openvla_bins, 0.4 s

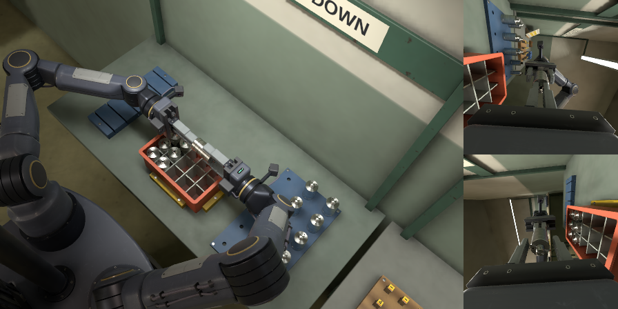R -58 0 1076, -72 -61 32, -2 49 87, 50. L -100 -37 1094, 72 61 -32, 3 -49 -87, 9. Base. Camera 1138, 3 -49 -87

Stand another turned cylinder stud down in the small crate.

153 149 124 108 145 118 116 123 123 134 153 107 141 0 128 128 128
